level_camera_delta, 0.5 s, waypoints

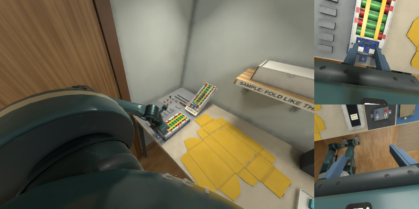R 455 212 -199, 0 100 0, 68 0 -73, 110. L 33 530 374, 28 93 23, 65 -1 -76, 41. Base. Head 47 41. Camera 578, 0 66 75, 100 0 0

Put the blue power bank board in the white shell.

R500499500 L498500500500500500515 B500500500 E500500
